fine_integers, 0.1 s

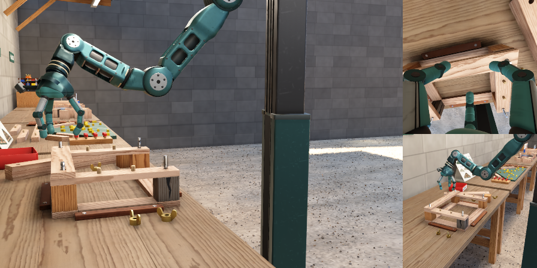R 553 190 168, 0 0 -100, -40 -92 0, 85, tips 0 -51 152, 44 25 152, -44 25 152. Base. Camera 173 1365 306, -2 -99 -13, -100 2 0
55320,18959,16780,30716,-6454,-58,8451,0,-5067,15224,4386,2532,15206,-4361,2518,15229,0,0,0

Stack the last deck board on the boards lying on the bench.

54111,23740,16893,31137,-4232,-56,8455,0,-5046,15223,4361,2502,15203,-4404,2512,15232,15,0,1
